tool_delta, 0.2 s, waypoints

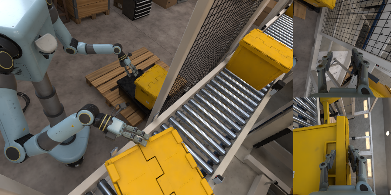R 108 626 250, 93 17 -31, 13 -98 -16, 38. L 84 1000 936, 60 73 -34, 67 -69 -28, 56. Camera 2077, 15 80 58, 98 -19 0

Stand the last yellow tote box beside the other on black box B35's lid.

R502540500508501508491 L501499499500500500500
